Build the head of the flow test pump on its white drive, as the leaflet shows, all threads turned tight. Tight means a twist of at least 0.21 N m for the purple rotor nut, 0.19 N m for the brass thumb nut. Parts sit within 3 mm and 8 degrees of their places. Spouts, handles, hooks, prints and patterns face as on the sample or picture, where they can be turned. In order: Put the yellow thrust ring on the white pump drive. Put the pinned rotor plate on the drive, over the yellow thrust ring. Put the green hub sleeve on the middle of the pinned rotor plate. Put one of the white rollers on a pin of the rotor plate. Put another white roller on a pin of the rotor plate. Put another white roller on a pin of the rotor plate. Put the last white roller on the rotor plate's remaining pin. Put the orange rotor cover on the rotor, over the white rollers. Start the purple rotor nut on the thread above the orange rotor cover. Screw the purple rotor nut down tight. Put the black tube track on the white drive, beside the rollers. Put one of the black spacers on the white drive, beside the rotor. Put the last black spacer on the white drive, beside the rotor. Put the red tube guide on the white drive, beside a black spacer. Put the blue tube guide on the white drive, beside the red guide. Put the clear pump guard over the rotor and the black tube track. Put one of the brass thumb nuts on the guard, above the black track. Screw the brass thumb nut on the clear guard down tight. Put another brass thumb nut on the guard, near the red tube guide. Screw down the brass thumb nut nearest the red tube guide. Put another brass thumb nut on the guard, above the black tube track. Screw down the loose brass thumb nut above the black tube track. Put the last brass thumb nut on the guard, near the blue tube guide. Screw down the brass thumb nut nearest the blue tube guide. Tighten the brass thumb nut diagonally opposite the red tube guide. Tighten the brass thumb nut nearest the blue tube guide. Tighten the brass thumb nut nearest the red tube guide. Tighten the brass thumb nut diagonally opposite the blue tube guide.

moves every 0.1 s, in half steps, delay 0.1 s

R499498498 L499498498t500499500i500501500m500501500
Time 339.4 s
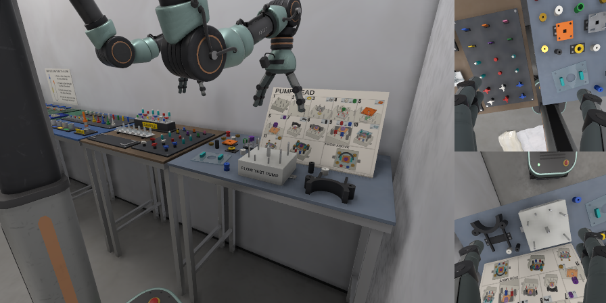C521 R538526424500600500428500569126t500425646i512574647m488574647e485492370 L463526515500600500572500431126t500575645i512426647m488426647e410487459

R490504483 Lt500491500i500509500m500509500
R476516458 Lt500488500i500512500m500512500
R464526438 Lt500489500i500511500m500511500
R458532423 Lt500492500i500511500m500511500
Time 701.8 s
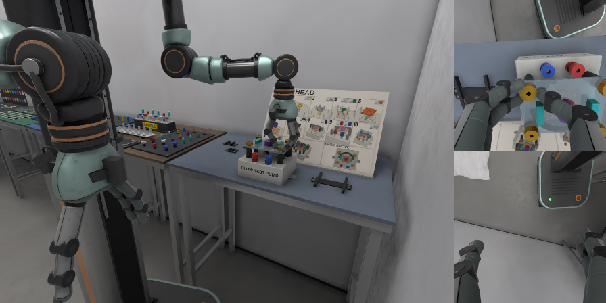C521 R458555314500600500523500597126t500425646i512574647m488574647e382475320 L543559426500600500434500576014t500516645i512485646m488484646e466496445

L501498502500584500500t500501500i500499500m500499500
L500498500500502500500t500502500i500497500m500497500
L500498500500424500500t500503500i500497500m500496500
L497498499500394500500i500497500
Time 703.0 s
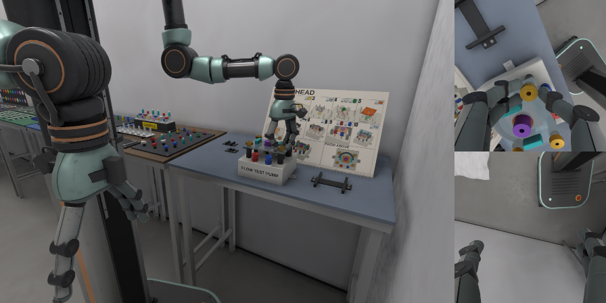C521 R458555314500600500523500597126t500425646i512574647m488574647e382475320 L543559425500600500420500439019t500519646i512483647m488482647e466496444

L497498502500574500500t500488495i500508497m500509497
L498498504500606500500t500479490i500515494m500516493
L500498504499612498500t500479490i500516493m500517493
L500498504499612498500t500486494i500510496m500511496
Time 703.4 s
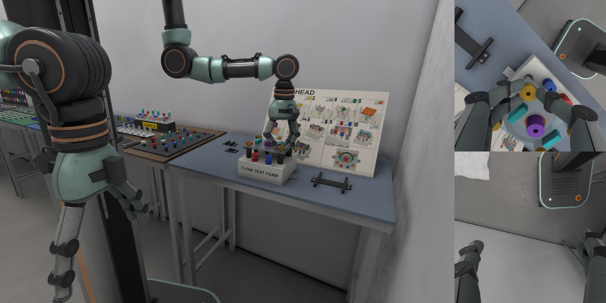C521 R458555314500600500523500597126t500425646i512574647m488574647e382475320 L543559426500600500400500501013t500515644i512485645m488485646e466496444

L502498503500612500500t500487495i500508497m500510497
L501498502500612500500t500488495m500509497
L501498502500604500500t500492497i500505498m500506498
L501498502500586500500t500498499i500501499m500501499
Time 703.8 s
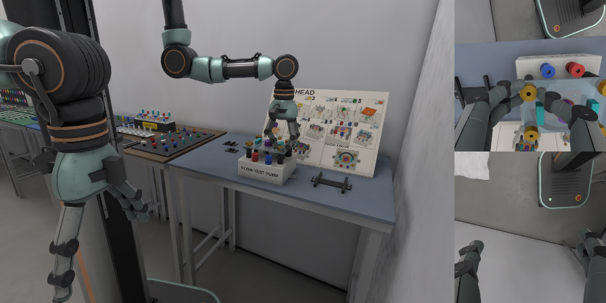C521 R458555314500600500523500597126t500425646i512574647m488574647e382475320 L543559426500600500432500574014t500516645i512485645m488485646e466496445

L501498502500564500500t500501500i500499500m500499500
L501498502500534500500t500502500i500498500m500498500
L500498500t500503500i500497500m500497500
hold
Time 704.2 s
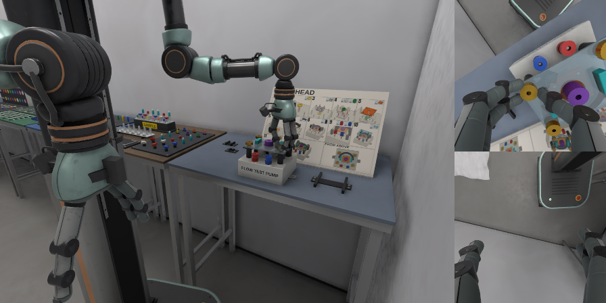C521 R458555314500600500523500597126t500425646i512574647m488574647e382475320 L543559426500600500457500590019t500519645i512482646m488482646e466496445

hold
L498498501500458500500
L498498501500416500500
L497500499500398500500t500501500i500499500m500499500
